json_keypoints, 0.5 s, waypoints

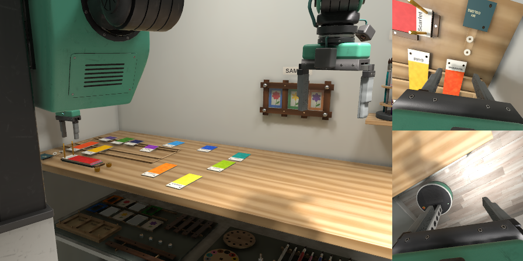R 362 -449 321, 0 0 -100, 0 -100 0, 110. L 287 732 76, 2 1 -100, -34 94 0, 68. Base. Camera -257 -757 424, 64 73 -22, 75 -66 -1
{"right": {"points": [362.4, -448.7, 441.1, 362.2, -383.6, 321.2, 362.2, -513.6, 321.1]}, "left": {"points": [285.2, 731.6, 196.1, 271.9, 773.9, 76.1, 302.2, 690.8, 76.1]}, "base": [0.0, 0.0, 0.000]}

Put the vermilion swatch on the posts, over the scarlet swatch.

{"right": {"points": [362.6, -448.5, 441.1, 362.5, -383.4, 321.2, 362.5, -513.4, 321.0]}, "left": {"points": [283.8, 726.2, 140.1, 270.5, 768.6, 20.1, 300.7, 685.4, 20.1]}, "base": [0.0, -0.1, 0.000]}
